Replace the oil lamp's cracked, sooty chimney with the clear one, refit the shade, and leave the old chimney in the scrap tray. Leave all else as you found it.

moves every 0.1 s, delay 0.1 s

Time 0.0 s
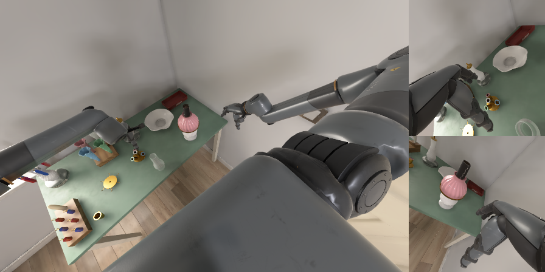C556 R536645375500600501440499580096t517487622i529606624m506607625r482607621e601536315 L411642341500600500561500421096t517513622i529394624m506393625r482393621e390560246

hold
R500502500 L500503500
R500509500e500509500 L500509500e500509500
R500518500e500518500 L500518500e500518500
R500524500e500525500 L500524500e500523500
R499527501e501528500 L500527500e501525500
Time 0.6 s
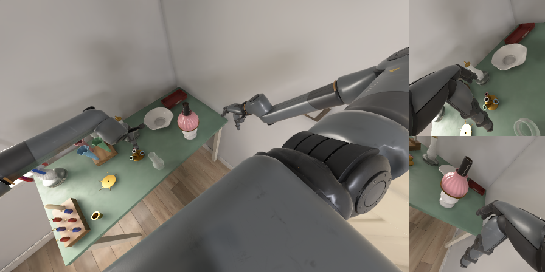C556 R536645375500600501440499580096t517487622i529606623m506607625r482607621e601535315 L411642341500600500561500421096t517513622i529394623m506393625r482393621e390559247

R499525501e501525501 L500524500e500523500
R500521500e500521500 L500520500e500520500
R501519499e500519500 L500518500e500519500
R500515499e499515500 L500515499e499517499
Re498507500 Le498511499
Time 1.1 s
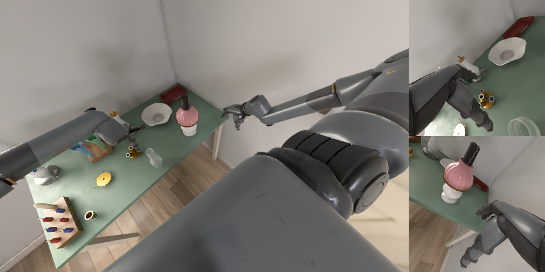C556 R536646376500600501440499580096t517487622i529606623m506607625r482607621e602537315 L411643341500600500561500421096t517513622i529394623m506393625r482393621e391560247

hold
hold
L500501499
hold
hold
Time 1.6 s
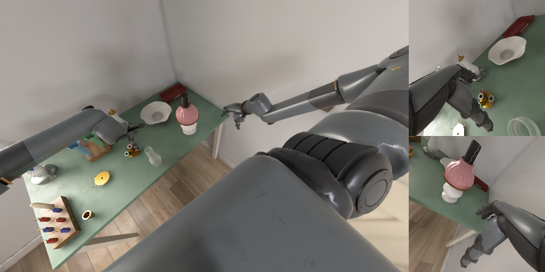C556 R536644375500600501440499580096t517487622i529606623m506607625r482607621e601535315 L411641341500600500561500421096t517513622i529394623m506393625r482393621e390560246

Lr500501500
Lr502518501
L500500500r504547491
Lr505563462
Lr503547446
hold
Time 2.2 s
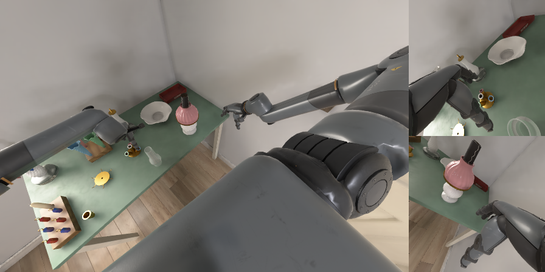C556 R536644375500600501440499580096t517487622i529606623m506607625r482607621e601535315 L411641341500600500561500421096t517513622i529394623m506393625r487451600e390560246

hold
Lr500500494
hold
Rr500499500
Rr502482501
Rr504452490
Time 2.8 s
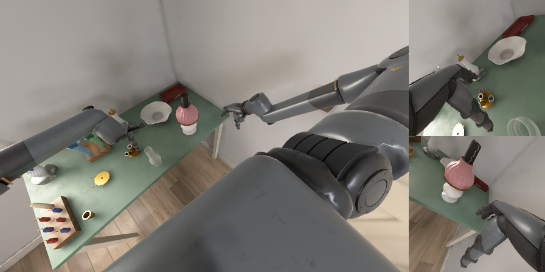C556 R536644375500600501440499580096t517487622i529606623m506607625r482607621e601535315 L411641341500600500561500421096t517513622i529394623m506393625r487460567e390560246

Rr505437462
Rr503454450
hold
Rr500497479
Rr500500492
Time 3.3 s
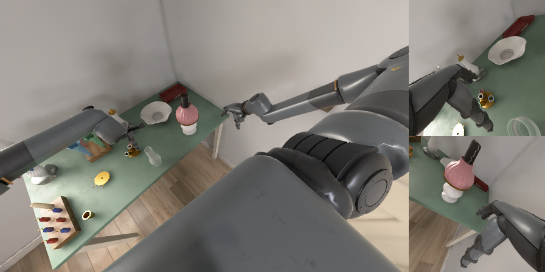C556 R536644375500600501440499580096t517487622i529606623m506607625r487541576e601535315 L411641341500600500561500421096t517513622i529394623m506393625r487460567e390560246

Rt500502501i500498501m500498500r500500495 L501499501t500498501i500502501m500502500
R496498501499502502500t500507502i499493501m500492500 L505495505501500498500t500493502i499507501m500508500
R492494503498505504500t500511502i499489501m500488500 L510491511503500497500t500489502i499511501m500512500
R487491504496507507500t500510501i499488500m500488500 L517487517504499495500i499506500m500511500
R483488505495509509500t500512500i499489500m500488500 L524483523505499493500i500504500m500505500
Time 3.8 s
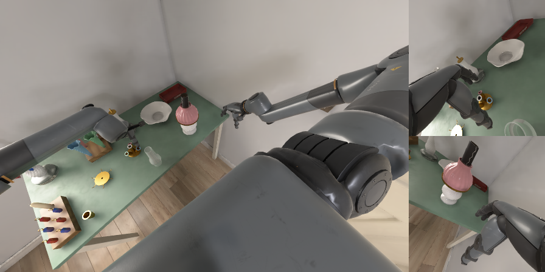C556 R534643376497600499442499582090t517493624i528599625m506600625r487541567e601535315 L413640344503600502561500421090t517507624i528401625m506400625r487460567e391560247

R480486507495511510500t500510500i499488500m500488500 L529481527507499492500t500497500i500503500m500503500
R479485507496512511500t500510500i499495500m500490500 L531482528507499492500t500499500i500502500
R479485507496512512500t500505500i500495500m500495500 L533483529507499491500t500488501i500507501m500507500r500500498
R479485506496512512500t500504500i500497500m500497500 L534484528507499491500t500499500i500501500m500501500r500499500
R479484506497513512500t500499500i500499500m500499500 L535486528508499491500t500490501i500506501m500505500r500500499
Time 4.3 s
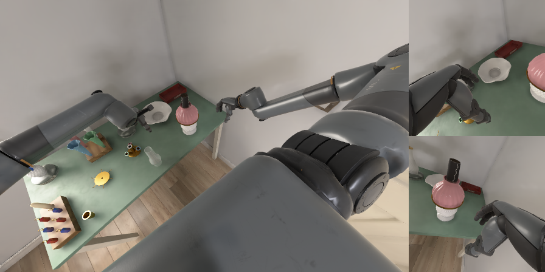C556 R523635379477597493460497592060t517508624i527585625m506584625r487541567e601536316 L429630358517598513563500422075t517499624i528407625m506408625r487460566e397560255

R479485506497513512500t500507500i500496500m500495500r500500499 L535487528508499491500t500505499i500498500m500497500r500500501
R481487505498511511500t500501500i500499500m500499500r500499500 L536488527507499492500t500504499
R483489504499509510500t500505500i500497500m500497500 L537488527507499492500i500497499
R488492503500507507500t500499500i500501500m500502500 L533491524507499492500
R492495502500505505500 L528493520506499493500
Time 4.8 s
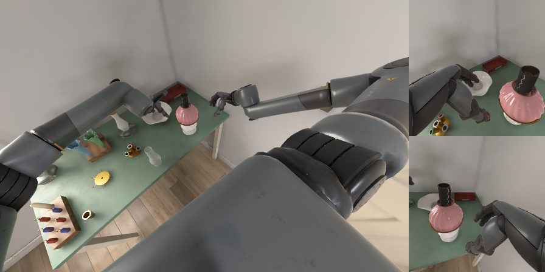C556 R512628382456589495481496598053t517512624i527582625m506581625r487540567e603544315 L448623374532591526564500423075t517499624i528408625m506407625r487460566e407563265

R496497501 L520495514504499495500
R498499500 L514497509503500497500
L507499505
L502499502
hold
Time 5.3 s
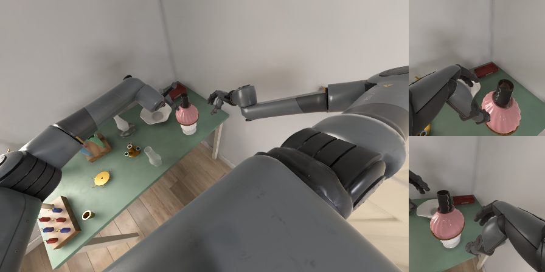C556 R509626382451587497486495599055t517511624i527582625m506582625r487540567e604547314 L458621382538587532565500424076t517500624i528407625m506407625r487460567e414564270

L500500499
hold
hold
L506505504
L512512509
L519518513
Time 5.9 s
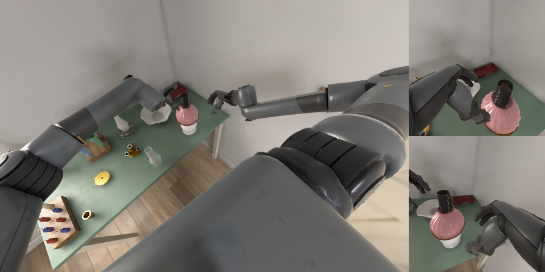C556 R509626383451587497486495599055t517511624i527582625m506583625r487540567e604548314 L460621383538586533565500424076t517500624i528407625m506407625r487460567e415564271

L522520515
L521519514
L517516513
L512512509
L509508506
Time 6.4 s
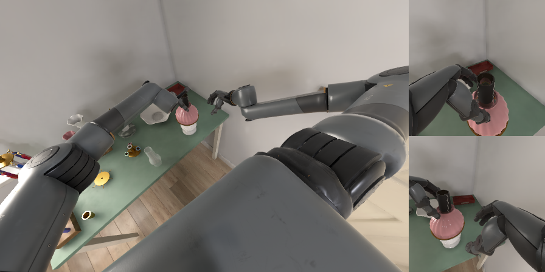C556 R509626382451587497486495599055t517511624i527582625m506583625r487540567e603547314 L469631390538587532564500423076t517500624i528407625m506407625r487460567e431568277

L506505504
L503503502
L501501501e504496502
hold
hold
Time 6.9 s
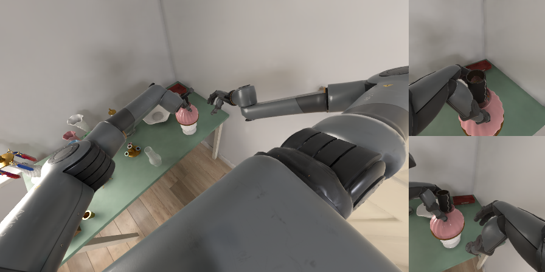C556 R509626382451587497486495599055t517511624i527582625m506583625r487540567e604548314 L473634392538587532565500424076t517500624i528407625m506407625r487460567e437568279

hold
Lt500497500i500504500m500503500
Lt500495500i499506500m500505500
Lt500495500m500505500
Lt500495500i499506500m500505500
Lt500495500i499506500m500505500
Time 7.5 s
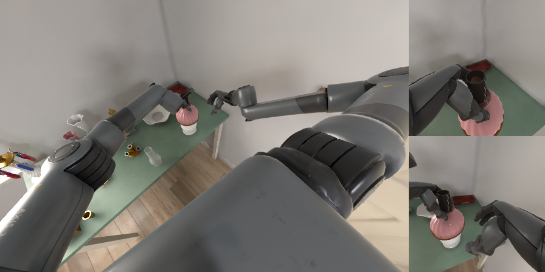C556 R509627383451587497486495599055t517511624i527582625m506583625r487540567e604548314 L473634392538586533565500424067t517496624i527413625m506411625r487460567e438568279

Lm500505500
Lt500496500i499505500m500505500
Lt500501500i500505500m500505500
Lt500501500i500501500m500505500
Li500499500m500505500
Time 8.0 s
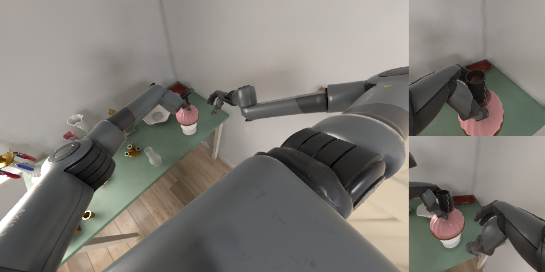C556 R509627383451587497486495599055t517511624i527582625m506583625r487540567e604548314 L473634392538586533565500424057t517492624i527419625m506418625r487460567e437568279

Li500499500m500505500
Lt500497500i500502500m500501500
Lt500491500i500504500m500502499r500500499
Lt500486500i499507500m500504499r500500497
Lt501485499m500506498
Lt501485499i499508499m500508498r500500497
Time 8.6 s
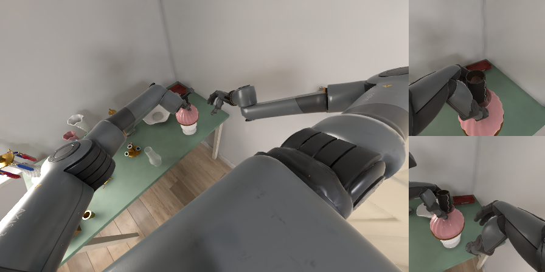C556 R509627383451587497486495599055t517511624i527582625m506583625r487540567e604548314 L473634392538586533565500424054t517491624i527420625m506421625r487460565e437568279

Lr500500497
Lt501486499
Lr500500497
L500499500
L500494500r500500497
L500487500
L500478499e490484503
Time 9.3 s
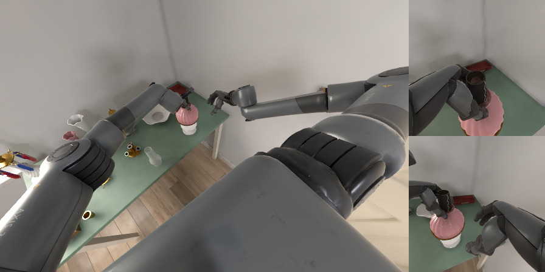C556 R509627382451587497486495599055t517511624i527582625m506583625r487540567e604548314 L473633392538587532565500424054t516491624i527420625m506422624r487460559e437567279

L500468499m500507499r500499498
L499458499
L500450499
L500447499t502486499r500498499
L500445499
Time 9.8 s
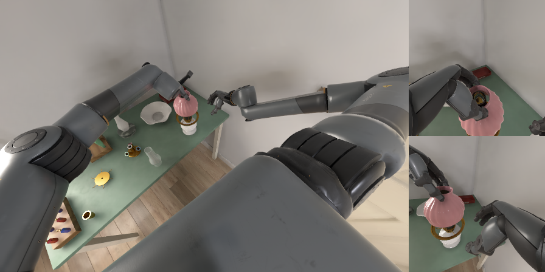C556 R509627382451587497486495599055t517511624i527582625m506583625r487540567e604548314 L473613392538586533565500424053t516491624i527420625m506422625r487459557e430557279

L500446499
R500499499 L499447498
R497496501500502502500e500499501 L492452490
R493492503499504504500 L483460480
R488488504498506507500 L474471470e460490479
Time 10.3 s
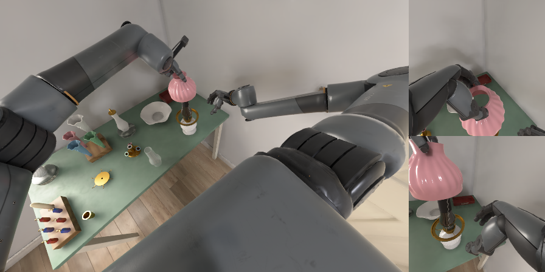C556 R508626383450586498488495599055t517511624i527582625m506583625r487540567e603548314 L470585389538587533565500424053t517491624i527421625m506422625r486457556e424544278

R485485505498508509500 L467484463500501499500e454499473
R483483506499510510500 L464494459e454501468
R482482507499510510500 L465499460500501500500
R483483507499510511500 L470504464499501500500
R484482507500510511500 L476504470499502500500
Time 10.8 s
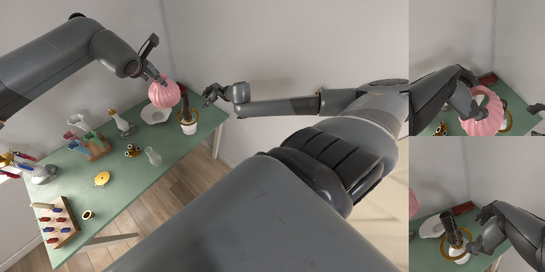C556 R500617387436576504504498600055t517511624i527582625m506583625r487540567e604555314 L454579370539586533564501423054t517491624i527421625m506422625r486457556e402541264

R485485506500509510500 L482504478
R487487505501507508500 L487503485
R491491503501505506500 L494501493
R495494501500503504500 L499500498
hold
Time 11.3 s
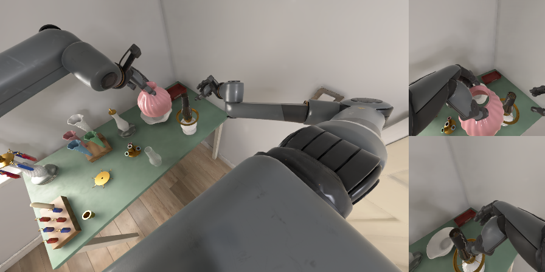C556 R493609390426566514518500598055t517511624i527582625m506583625r487540567e602567313 L447581361539586532563500422054t517491624i527421625m506422625r486457556e393542253

hold
hold
hold
hold
R500500500
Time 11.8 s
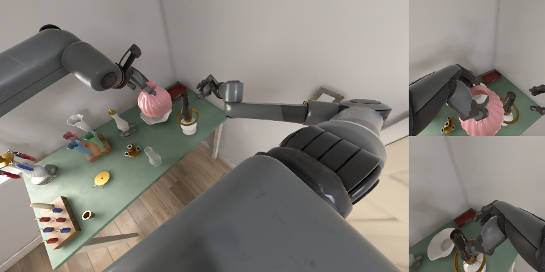C556 R493609390425565514518500598055t517511624i527582625m506583625r487540567e601568313 L447581361539586532563500422054t517491624i527421625m506422625r486457556e393542253

R496503501
R490508503
R482514504
R475520505
R473520506e476527511
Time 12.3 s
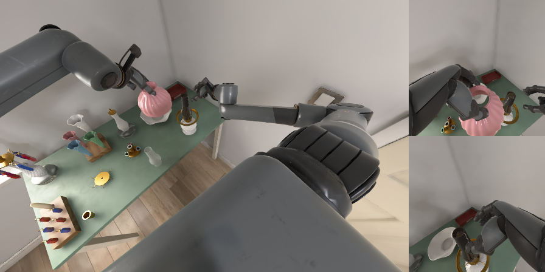C556 R487614391425565514518500598055t517511624i527582625m506583625r487540567e597573315 L447581361539586532563500422054t517491624i527421625m506422625r486457556e392542253

R475518505e478522510
R481514503e482517507
R486511502e486513504
R491507501
R495504501
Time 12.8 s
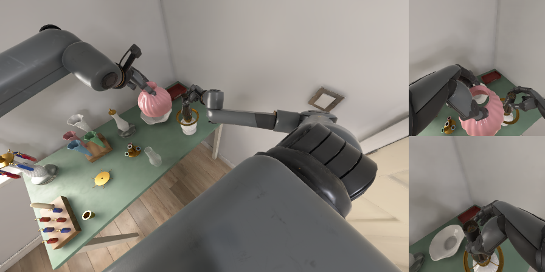C556 R476622394425565514518500598055t517511624i527582625m506583625r487540567e587585319 L447581361539586532563500422054t517491624i527421625m506422625r486457556e393542253

R498502500
hold
hold
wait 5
Rt500505500i500495500m500495500
hold
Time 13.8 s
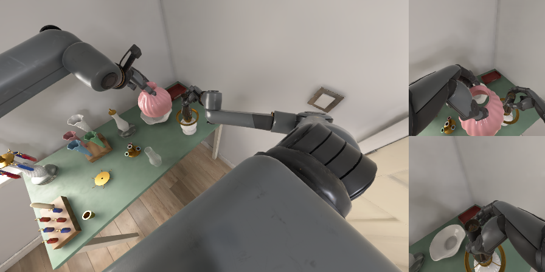C556 R475623394425565514518500598055t517511624i527582625m506582625r487540567e585586320 L447581361539586532563500422054t517491624i527421625m506422625r486457556e393542253

Rm500495500
Rt500504500i500495500m500495500
Rt500504500i500495500m500495500
Rt500504500i500495500m500495500
Rt500505500i500495500m500495500
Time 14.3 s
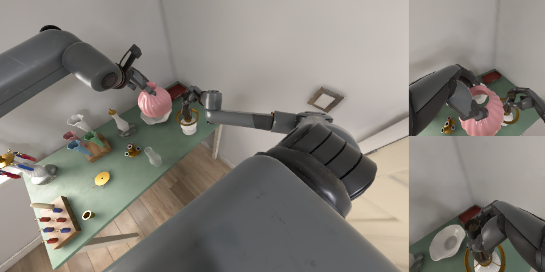C556 R475623394425565514518500598040t517518624i526574625m506574625r487540567e585586320 L447581361539586532563500422054t517491624i527421625m506422625r486457556e393542253

Rt500505500i500495500m500495500
Rt500501500i500495500m500495500
Ri500497500m500500499
Rt500507499m500498499r500501499
Rt501514497i500497499m500496498r500500497
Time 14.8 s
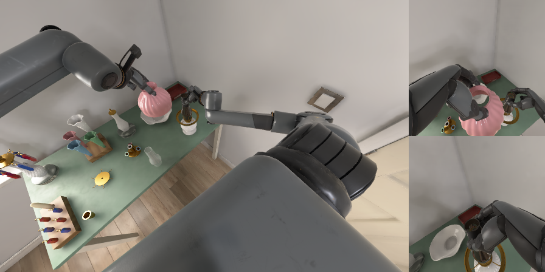C556 R475623394425565514518500598035t517518624i526569625m506570625r487540567e585586320 L447581361539586532563500422054t517491624i527421625m506422625r486457556e393542253

Rt501517496i500495498m500494498
Rt501515497r500500497
Ri499492498m500492498r500500497
R500499499r500500497
Rr500500497
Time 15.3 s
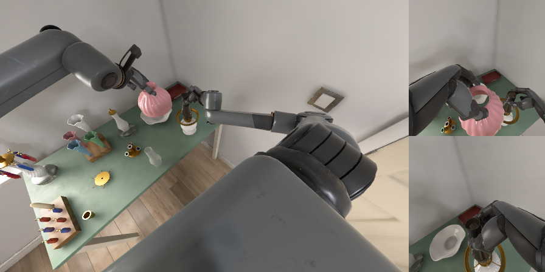C556 R475623394425565514518500598032t517522624i526570624m506571624r487540562e585586320 L447581361539586532563500422054t517491624i527421625m506422625r486457556e393542253

hold
Rr500500497
R500496500
R500491500
R500483500m500493498r500501498
R500475499
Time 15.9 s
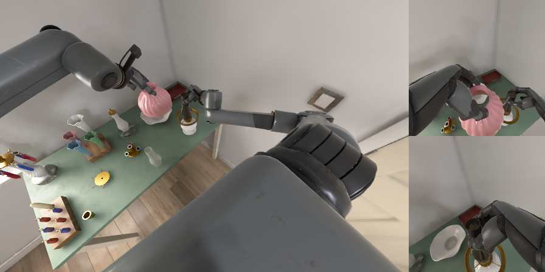C556 R475622394425565514518500598032t517522624i526570624m506570624r487540558e586585320 L447581361539586532563500422054t517491624i527421625m506422625r486457556e393542253

R500466501500501500500e505480510
R500457505500502500500t502514497r500502499e503475513
R499467513500503500500e497483513
R498492521500505500500
R498509524500506500500
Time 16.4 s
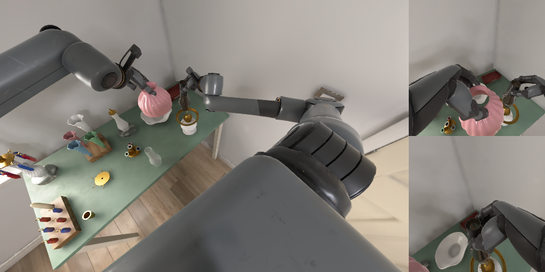C556 R475605396426565516521500598032t517522624i526570624m506570624r486542556e587576325 L447581361539586532563500422054t517491624i527421625m506422625r486457556e393542253

R498513518501504500500
R499509509501502500500
R500503502500501500500
hold
hold
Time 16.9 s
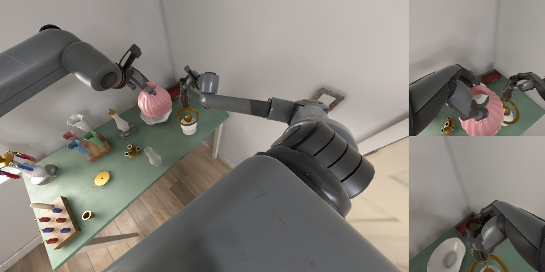C556 R474609404427565521527500596032t517522624i526570624m506570624r486543556e582581326 L447581361539586532563500422054t517491624i527421625m506422625r486457556e393542252

hold
B503500501
B513500503
R500500500 B526500506
B539500509
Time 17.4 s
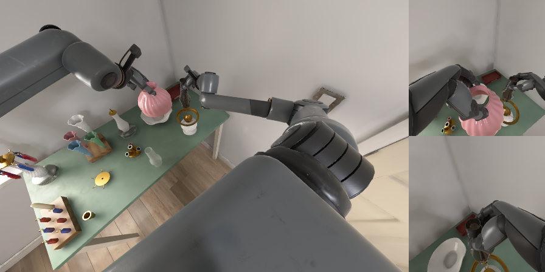C556 R474608405427565521527500596032t517522624i526570624m506570624r486543556e581581328 L447580361539586532563501422054t517491624i527421625m506422625r486457556e392542254

B548501512
B554501513
B556501512
B553500510
B548500509
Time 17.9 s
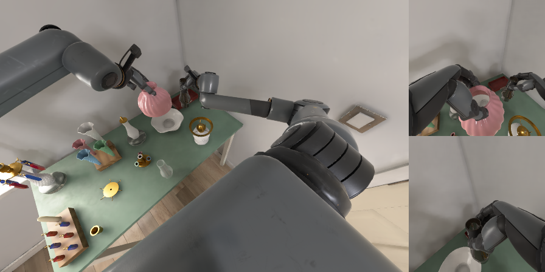C556 R474609404427565520527500596032t517522624i526570624m506570624r486543556e582581326 L447581361539586531563500422053t517491624i527421625m506422625r486457556e393542252

B539500508
B525500507
B512500504
hold
hold
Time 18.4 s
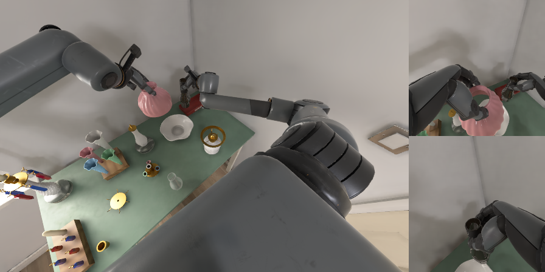C556 R474610404427566520527501596032t517522624i526570624m506570624r486543556e583581325 L447582361540586531563500422054t517491624i527421625m506422625r486457556e394542251

hold
hold
hold
hold
hold
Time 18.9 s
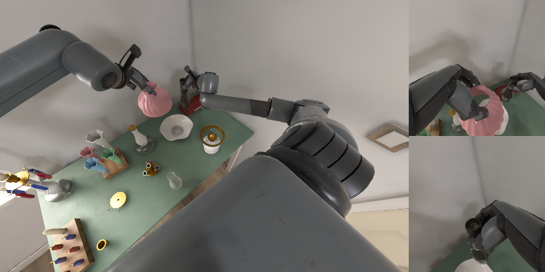C556 R474609404427565521527500596032t517522624i526570624m506570624r486543556e582581327 L447581361539586532563500422053t517491624i527421625m506422625r486457556e393542253

hold
R501505505500502500500
R500514515500504500500
R499520527500506500500
R499523536500508500500
